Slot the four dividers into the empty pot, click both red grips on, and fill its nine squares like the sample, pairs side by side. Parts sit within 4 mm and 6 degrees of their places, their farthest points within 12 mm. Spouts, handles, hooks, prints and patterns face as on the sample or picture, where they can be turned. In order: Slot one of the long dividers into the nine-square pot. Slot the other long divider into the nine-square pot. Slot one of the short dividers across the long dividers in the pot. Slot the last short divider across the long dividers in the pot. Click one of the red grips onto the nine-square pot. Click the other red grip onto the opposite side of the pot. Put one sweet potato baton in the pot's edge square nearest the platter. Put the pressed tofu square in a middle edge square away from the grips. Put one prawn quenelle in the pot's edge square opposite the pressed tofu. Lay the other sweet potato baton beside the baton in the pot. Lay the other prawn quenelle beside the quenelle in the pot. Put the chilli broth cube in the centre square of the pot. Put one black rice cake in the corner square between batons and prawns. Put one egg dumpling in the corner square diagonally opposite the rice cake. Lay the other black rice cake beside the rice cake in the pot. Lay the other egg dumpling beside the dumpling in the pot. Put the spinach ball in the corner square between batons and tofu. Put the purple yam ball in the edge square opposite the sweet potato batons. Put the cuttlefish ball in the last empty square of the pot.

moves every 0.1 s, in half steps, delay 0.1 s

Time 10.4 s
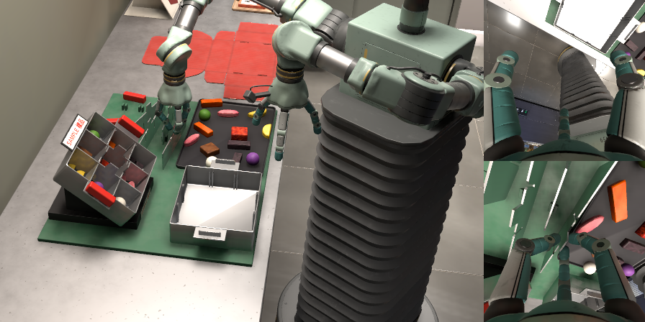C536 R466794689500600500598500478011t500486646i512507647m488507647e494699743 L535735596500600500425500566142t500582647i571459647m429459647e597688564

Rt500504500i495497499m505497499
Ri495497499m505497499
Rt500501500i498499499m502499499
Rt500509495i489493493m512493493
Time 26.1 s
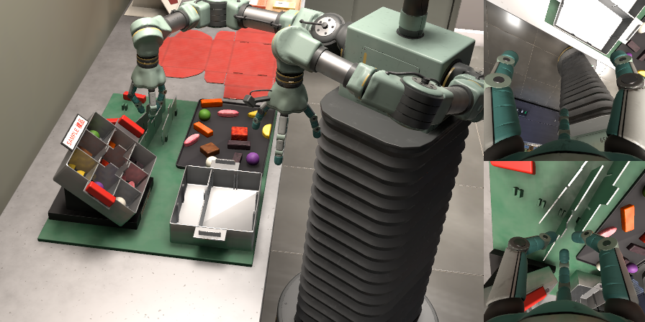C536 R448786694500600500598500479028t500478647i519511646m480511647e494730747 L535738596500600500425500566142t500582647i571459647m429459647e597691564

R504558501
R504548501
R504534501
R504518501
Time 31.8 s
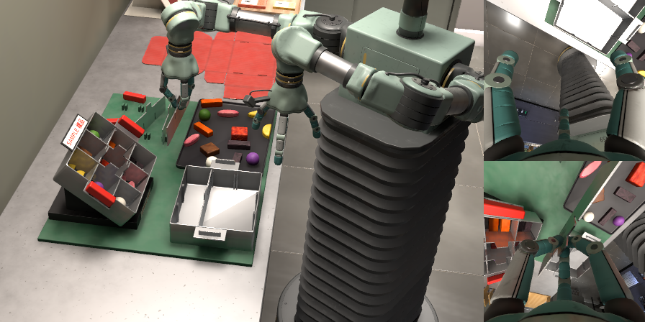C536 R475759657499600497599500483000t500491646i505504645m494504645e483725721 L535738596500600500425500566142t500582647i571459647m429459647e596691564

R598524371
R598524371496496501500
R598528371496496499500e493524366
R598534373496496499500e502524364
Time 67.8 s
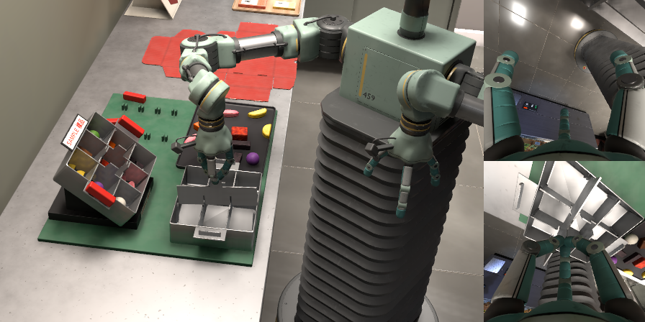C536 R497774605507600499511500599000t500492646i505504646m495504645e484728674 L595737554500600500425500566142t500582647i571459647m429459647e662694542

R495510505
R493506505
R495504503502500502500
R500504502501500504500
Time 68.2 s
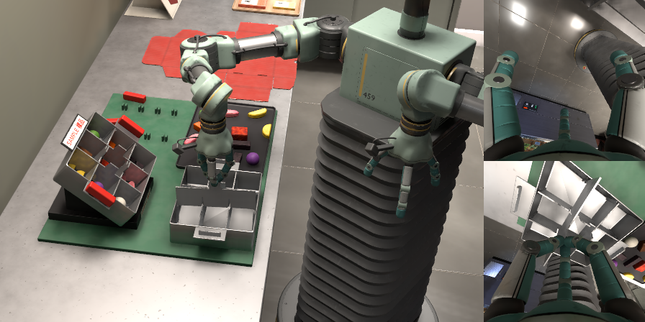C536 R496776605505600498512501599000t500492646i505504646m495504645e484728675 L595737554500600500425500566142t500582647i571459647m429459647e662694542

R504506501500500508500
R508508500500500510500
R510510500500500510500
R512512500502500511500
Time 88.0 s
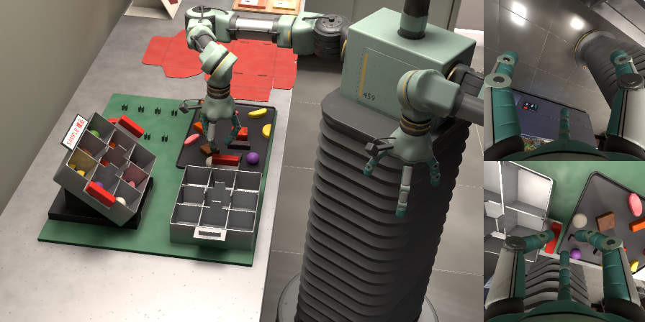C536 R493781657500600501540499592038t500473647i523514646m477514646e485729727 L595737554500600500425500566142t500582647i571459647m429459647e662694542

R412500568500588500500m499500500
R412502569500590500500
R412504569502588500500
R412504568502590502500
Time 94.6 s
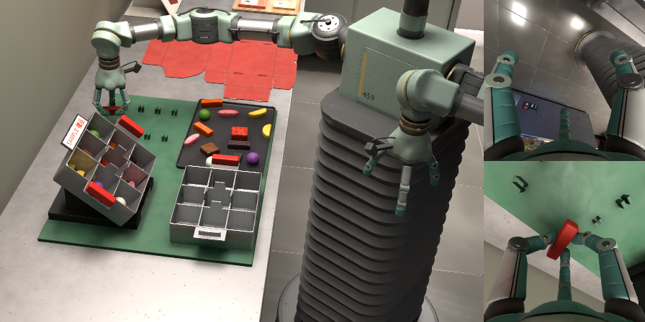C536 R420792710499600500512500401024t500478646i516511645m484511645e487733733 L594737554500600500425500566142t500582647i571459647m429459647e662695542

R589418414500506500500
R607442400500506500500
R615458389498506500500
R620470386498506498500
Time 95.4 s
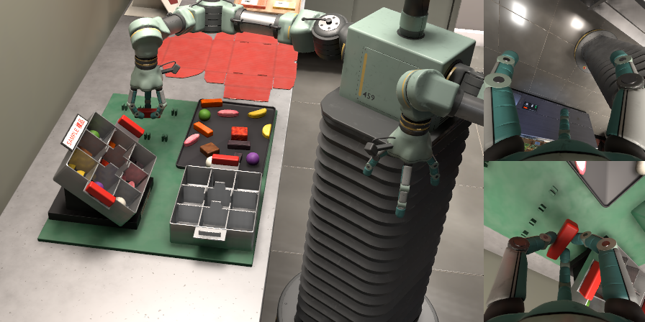C536 R452778678499600500505500400024t500478646i516511645m484511645e489730737 L595737555500600500425500566142t500582647i571459647m429459647e662695542

R605478371500508500500
R597478367498508500500
R592478364498508500500
R586478361e470506371
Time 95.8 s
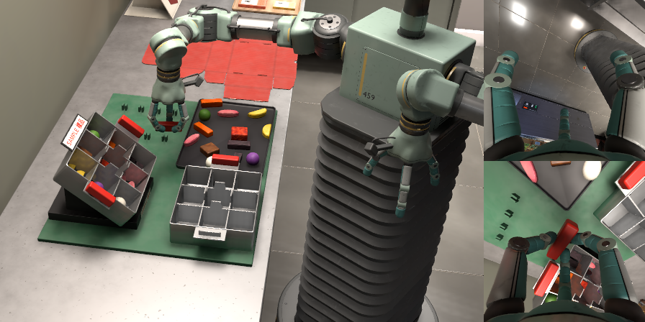C536 R467775657499600500501500400024t500478646i516511645m484511645e484732724 L595737554500600500425500566142t500582647i571459647m429459647e662694542

R579476357500506500500e474494362
R571476354500506500500e480484351
R564476350500508500500e489480348
R559476347500508500500e500482345
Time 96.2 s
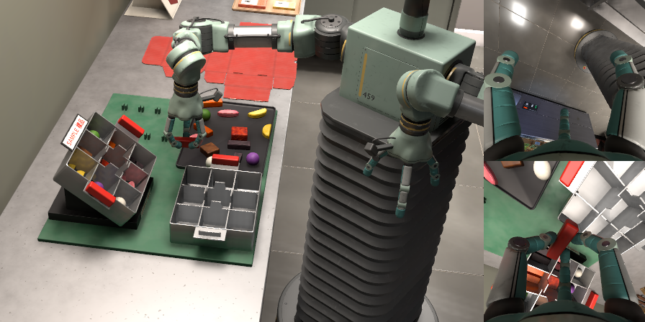C536 R479772635499600500497500400024t500478646i516511645m484511645e481731703 L595737554500600500425500566142t500582647i571459647m429459647e662695542

R551476345498508500500e510484343
R547478344498506500500e521484341
R543480343498506500500
R541486343500506500500
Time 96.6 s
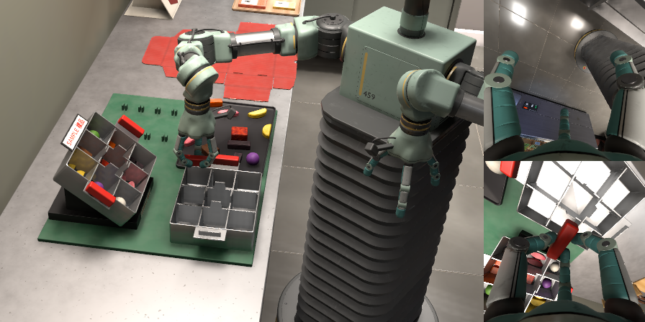C536 R485770613500600500494500400024t500478646i516511645m484511645e482729684 L595737554500600500425500566142t500582647i571459647m429459647e662694542

R539492343500508502500
R537518350
R535546362498506502500e569510365
R526576393
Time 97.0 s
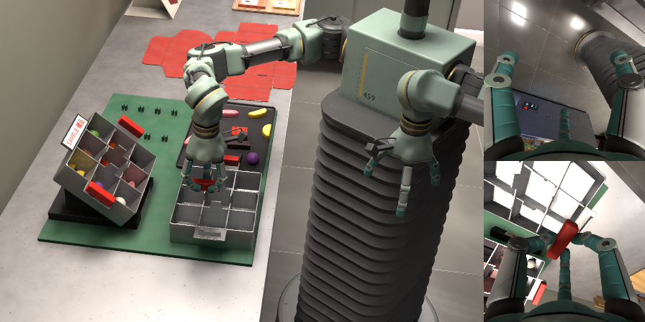C536 R491770588500600501490501400024t500478646i516511645m484511645e490726660 L595737554500600500425500566142t500582647i571459647m429459647e662694542

R517592426498504500500
R508584461
R505564485
R502538498
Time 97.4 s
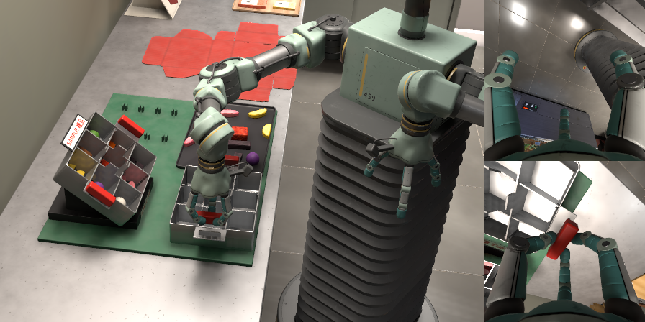C536 R494783576500600501488501401024t500478646i516511645m484511645e498731647 L595738554500600500425500566142t500582647i571459647m429459647e662694542

Rt500508497i495494497m505494497
hold
hold
R500500502
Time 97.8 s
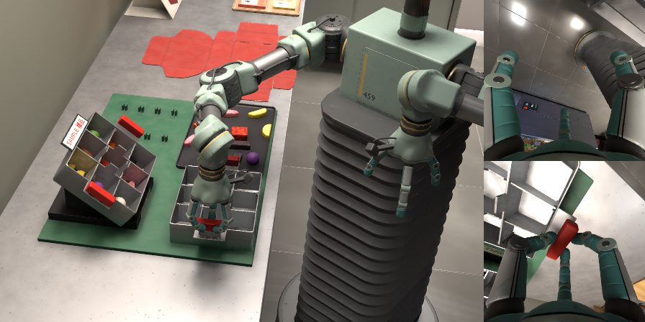C536 R494787576500600500488500401024t500478646i516510645m484510645e499735646 L595737554500600500425500566142t500582647i571459647m429459647e662694542

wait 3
R501496504
hold
hold
R501502506
R501508506500498500500
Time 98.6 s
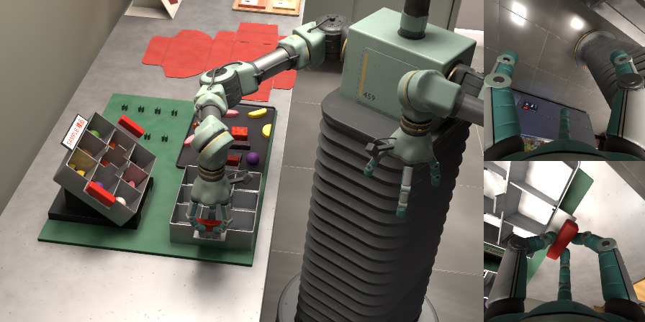C536 R494787576500600500488500401024t500478646i516510645m484510645e498735646 L595737554500600500425500566142t500582647i571459647m429459647e662694542

R501514506
R501516506
R501514504
R501512504
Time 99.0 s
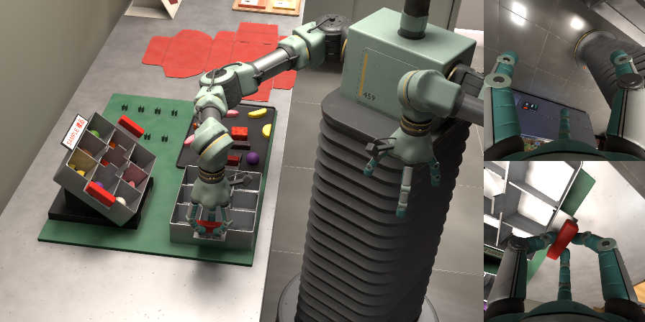C536 R494789576500600500489500401024t500478646i516510645m484510645e498737647 L595737554500600500425500566142t500582647i571459647m429459647e662694542

R501510504
hold
Ri496493498
hold
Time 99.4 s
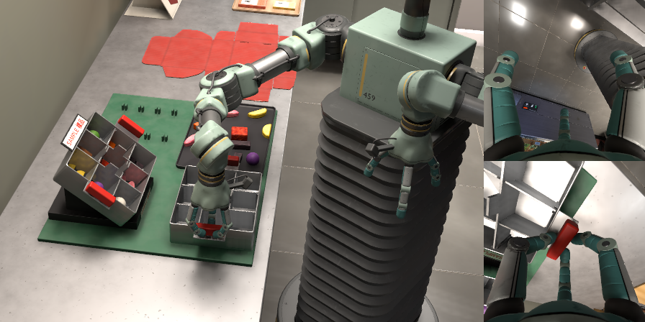C536 R494791576500600500489500401024t500478646i516511645m484510645e499737647 L595737554500600500425500566142t500582647i571459647m429459647e662694542

hold
R501500504t500516493i487488491m514489492
R501506504t500525486i475482481m525482482
R499512504t500531482i470479475m531479475
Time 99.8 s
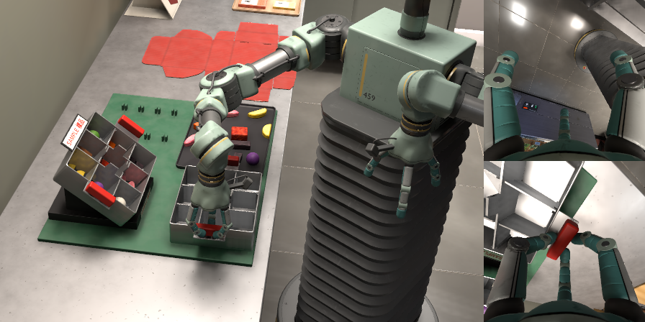C536 R494791576500600500489500401021t500479646i515510644m486510644e499738647 L595737554500600500425500566142t500582647i571459647m429459647e662694542

R499516504t500531481i475479478m525479478
R501518504t500532480i482478482m518478482
R501520506t500531482i484478483m517478483
R501524504i484477483m516478483
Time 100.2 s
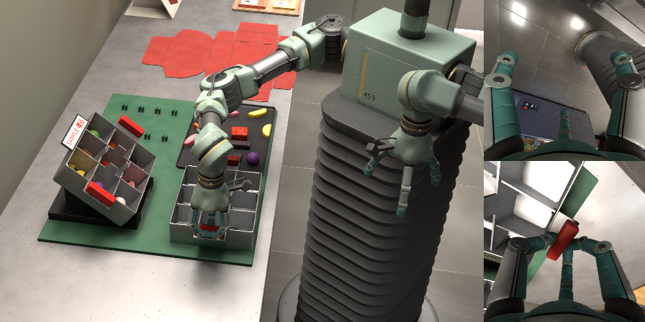C536 R494792576500600500489500401013t500480645i506510641m494510641e499739647 L595737554500600500425500566142t500582647i571459647m429459647e662694542

R501528504
R501532504t500529483i479481480m522481479
R501534506
R501536506
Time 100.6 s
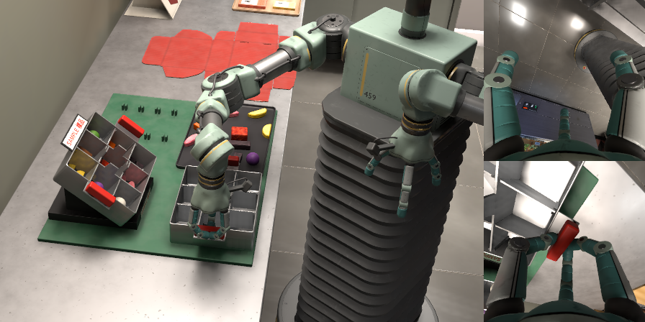C536 R494793576499600500489500401013t500480645i505511641m495511641e499739646 L595737555500600500425500566142t500582647i571459647m429459647e662694542

R501536504
hold
R499538504
hold
Rm521480480
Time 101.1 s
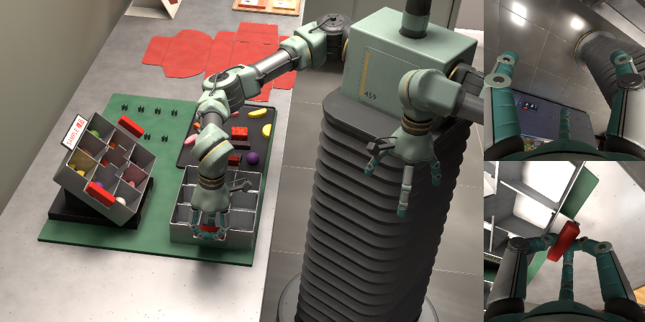C536 R494793576499600500489499401013t500481644i505511640m495511641e499739646 L595737555500600500425500566142t500582647i571459647m429459647e662695542

R501538504
hold
hold
Ri480480481
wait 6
R500510502t500515493i489489492m512489491
R499516504t500501500i499500500m501500500
R501510504t500498500i501500500m499500500
R501502504t500498500i502501500m498501500
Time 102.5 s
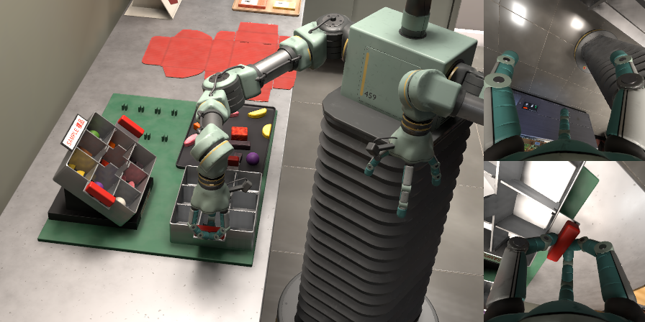C536 R494793576500600500489500401015t500479645i506512641m494512642e499739646 L595737554500600500425500566142t500582647i571459647m429459647e662695542

R501496504t500497500i502501500m497501500
R501492504i502501500
R501482504t500497501
R501464504
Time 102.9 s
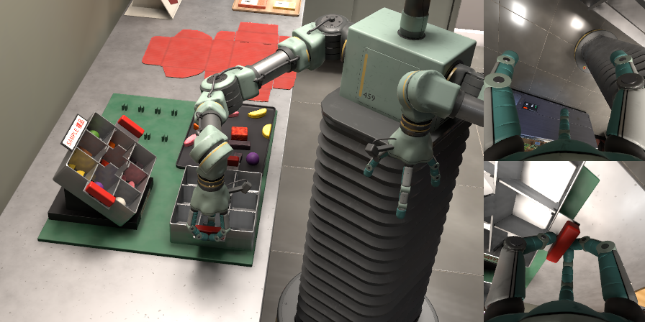C536 R494793576500600501489500401020t500476644i508513641m491513642e499739647 L595737554500600500425500566142t500582647i571459647m429459647e662694542

R501434504t500502500
R500412508500498500500
R500404531500486500500t500502500i504501501m496501501
R498412561500470500500t500498501i509500503m491501503
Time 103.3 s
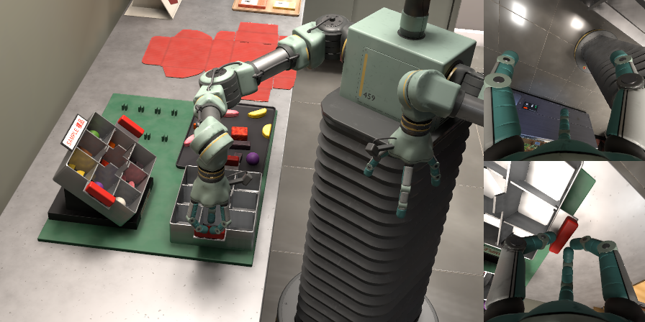C536 R494784577500600500490500401020t500477644i509514641m491513642e497732647 L595737554500600500425500566142t500582647i571459647m429459647e662694542

R495442603500448500500t500496502i511500505m489501504
R492472637500430500500i510500504m490500504
R491496662500418500500t500497501
R493506672500412498500i504500501m496500501
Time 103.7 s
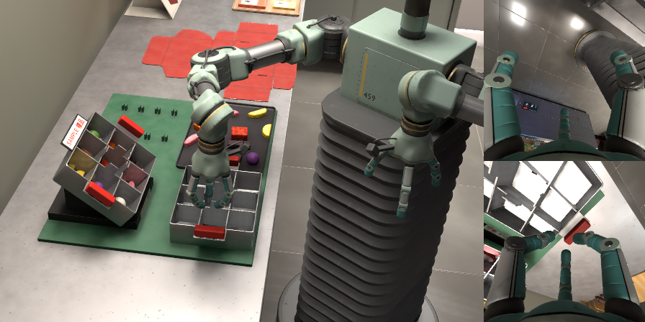C536 R493775591499600500517500401034t500474646i520514646m479514646e488727665 L595737554500600500425500566142t500582647i571459647m429459647e662694542

R494510675502410498500
R494510675502408498500
R494512675502408500500
R494510675502410498500
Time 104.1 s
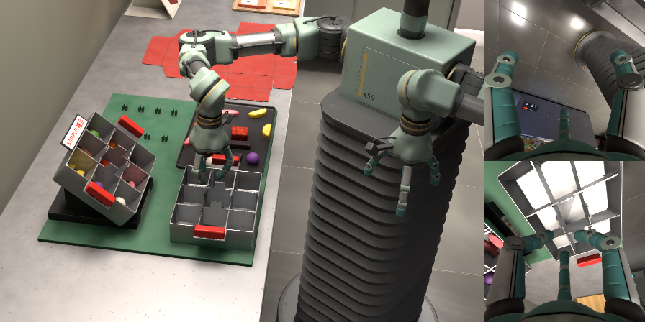C536 R491777618500600500561500421038t500473646i523513646m477514647e481727691 L595737554500600500425500566142t500582647i571459647m429459647e662694542

R495510673502410498500
R493510672502410498500
R493510672500410500500i501500500
R495510673500408500500
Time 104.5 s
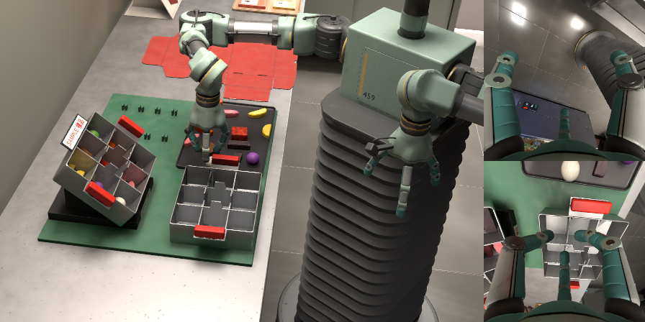C536 R490779645500600500591500459038t500473646i523513646m477514647e482725718 L595737554500600500425500566142t500582647i571459647m429459647e662694542

R495510673500408500500
R495510673502408498500
R495510673502410498500
R495510671502410500500
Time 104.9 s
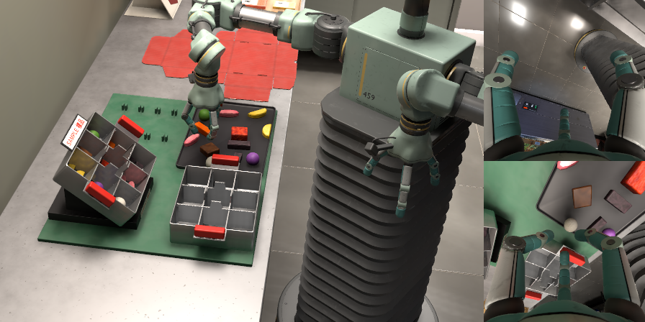C536 R488781672500600500600500507038t500473646i524513646m477514647e493723746 L595737555500600500425500566142t500582647i571459647m429459647e662694542

R496516667500412500500
R496524658500414500500
R496538636500426500500
R498550608502442500500
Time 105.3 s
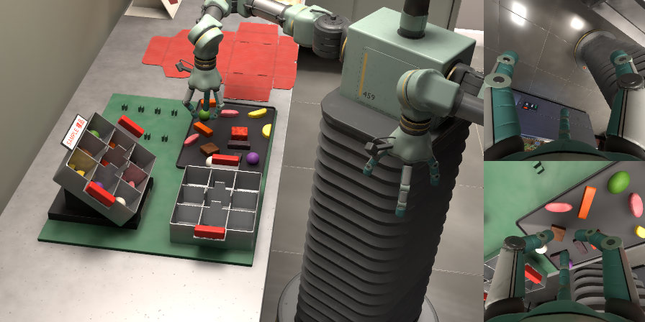C536 R487784698500600500586500551038t500473646i524513646m477514647e510722767 L595737555500600500425500566142t500582647i571459647m429459647e662694542

R500552569502462500500
R500546539502478500500
R501530516
R503516507
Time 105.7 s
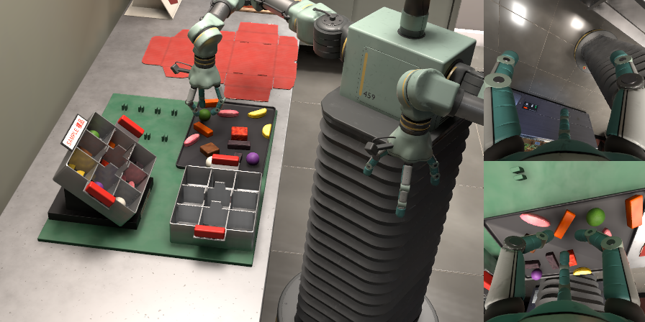C536 R486792709501600501573499568038t500473646i524513646m477514647e515721771 L595737555500600500425500566142t500582647i571459647m429459647e662694542

hold
hold
R504498501
hold
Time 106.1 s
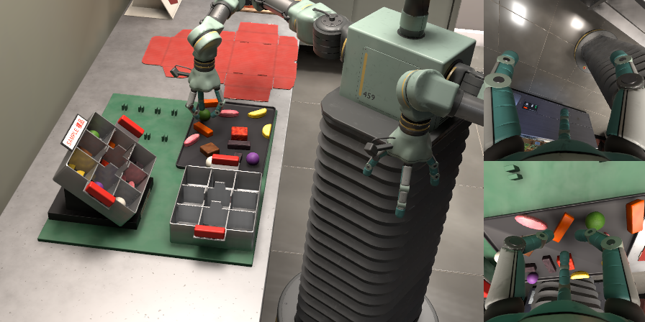C536 R486794710501600501573499569038t500473646i524513646m477514647e515721772 L595737555500600500425500566142t500582647i571459647m429459647e662694542

R502498500
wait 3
R504508499498500502500i499500500m501499500
R506522499t500503499i496498499m504497499
R506542499t500501500i500501500m500499500e493510496
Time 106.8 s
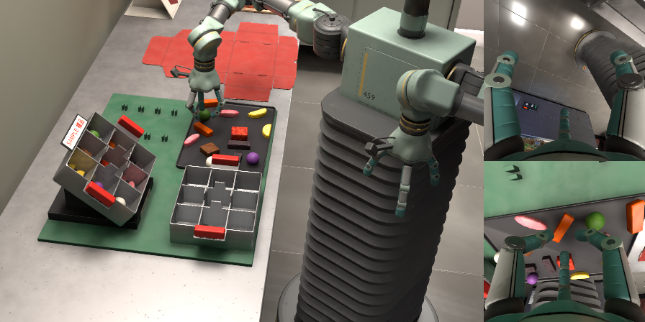C536 R486794709500600500573499569038t500473646i523513646m477514647e515721772 L595737554500600500425500566142t500582647i571459647m429459647e662694542

R506558499t500503499i496498499m504498499e487514493
R504556499t500500501i501500501m499501501
R502546498m499501500
R502526498
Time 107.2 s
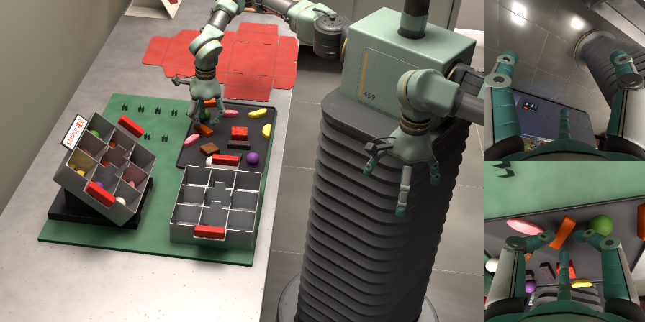C536 R487803709500600500573500569034t500475646i522512646m479512647e514722770 L595737555500600500425500566142t500582647i571459647m429459647e662694542

hold
R504502501
hold
hold
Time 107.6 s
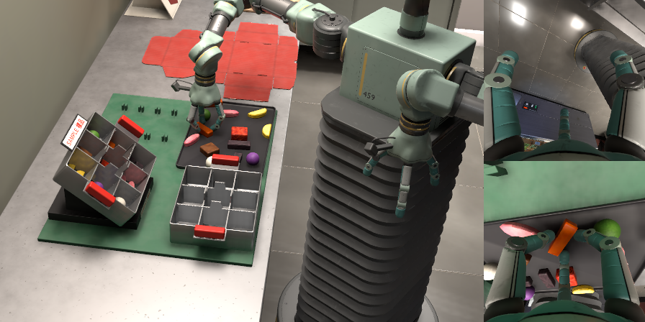C536 R486805709500600500573500569035t500474647i523513647m478513646e513723770 L595737555500600500425500566142t500582647i571459647m429459647e662694542

hold
hold
hold
R502498500
R500498500
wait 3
Rt500505500i496498500m503498501
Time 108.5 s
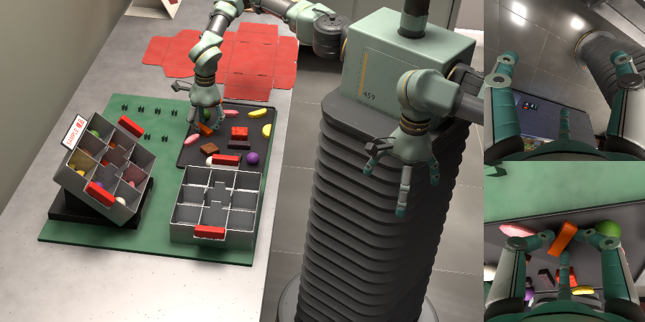C536 R486806709500600500573500569036t500474647i523513647m478513646e513723770 L595737554500600500425500566142t500582647i571459647m429459647e662694542

Rt500506500i495497500
Ri495497500m504497500
Rt500503499i497498499m503498499
Rt500504497i496497497m505497497
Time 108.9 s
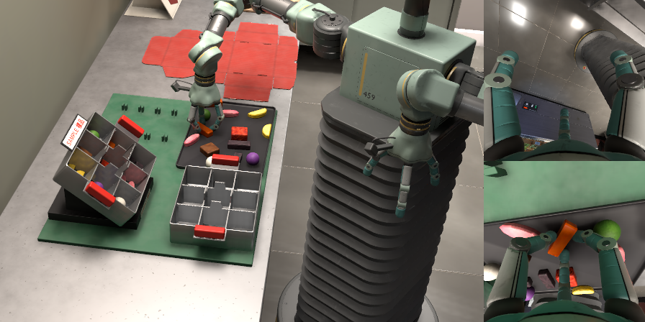C536 R486806709500600500573500569030t500478648i520511648m480512647e513723770 L595737555500600500425500566142t500582647i571459647m429459647e662694542

hold
Rt500504498m503497498
Rm501498499
hold
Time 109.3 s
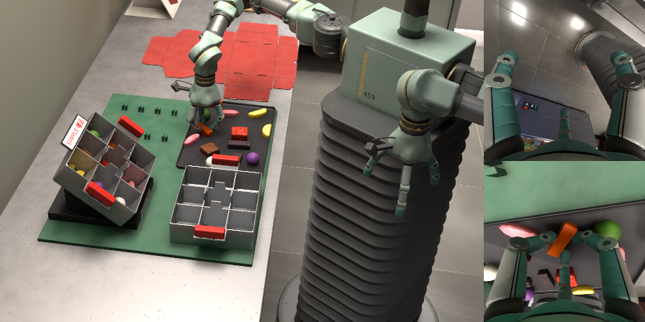C536 R486806709500600500573500569027t500478646i518511646m482511646e513723770 L595737555500600500425500566142t500582647i571459647m429459647e662694542

hold
R504494501
R504484501i499497500
R505468497500502500500
R508446481500508500500
R513428458500514502500
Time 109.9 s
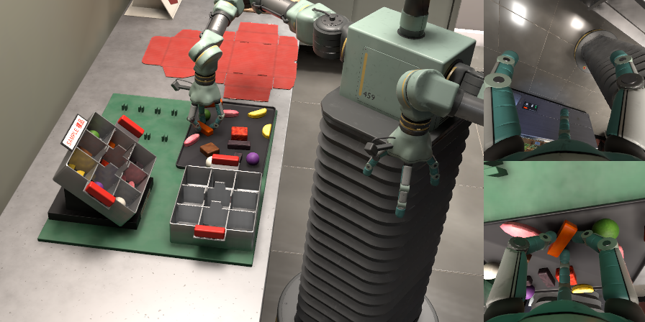C536 R486803709500600500573500568028t500478646i519511647m481512646e514722770 L595737555500600500425500566142t500582647i571459647m429459647e662694542

R521426419500526500500
R530432384500538500500
R536442356500546500500m500497500
R541450345500550500500
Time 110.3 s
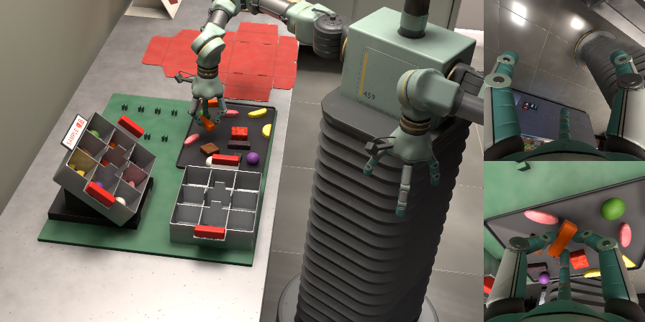C536 R489793697500600500582500557028t500478646i519511647m481512646e505723762 L595737555500600500425500566142t500582647i571459647m429459647e662694542

R541456341500552500500
R542456339500552500500
R544458340500552500500e413498331 Le500500500
R544458340498552500500i497498498m503498499
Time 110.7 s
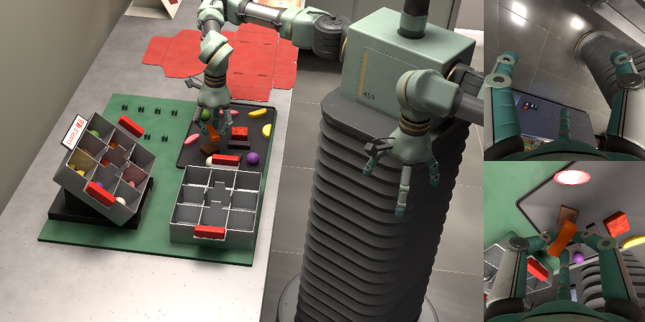C536 R495786672500600500594500533028t500477646i519511647m481511646e489725738 L594737554500600500425500566142t500582647i571459647m429459647e662694542

R544462340498554500500
R543468343498552500500
R540486357500548500500
R534504378500542500500
